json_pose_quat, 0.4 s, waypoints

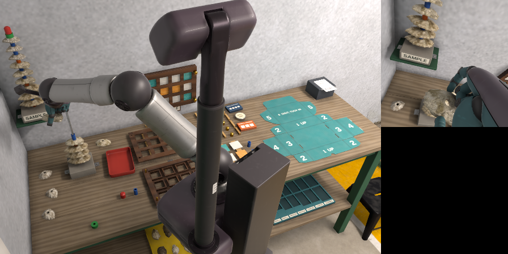R 648 254 364, 16 22 -96, 80 -60 0, 29, tips 17 18 107, 16 77 108, 6 45 63, -10 43 57, -22 41 51. Base. Camera -425 540 1152, 57 -52 -64, -67 -74 1
{"arm": {"position": [0.648, 0.254, 0.364], "rotation": [0.063, -0.885, -0.446, -0.120], "gripper": 0.029, "thumb": [0.017, 0.018, 0.107], "index": [0.016, 0.077, 0.108], "middle": [0.006, 0.045, 0.063], "ring": [-0.010, 0.043, 0.057], "little": [-0.022, 0.041, 0.051]}, "base": [0.000, 0.000, 0.000]}

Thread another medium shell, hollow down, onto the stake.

{"arm": {"position": [0.702, 0.192, 0.397], "rotation": [0.083, -0.815, -0.560, -0.123], "gripper": 0.014, "thumb": [0.017, 0.029, 0.104], "index": [0.018, 0.065, 0.105]}}
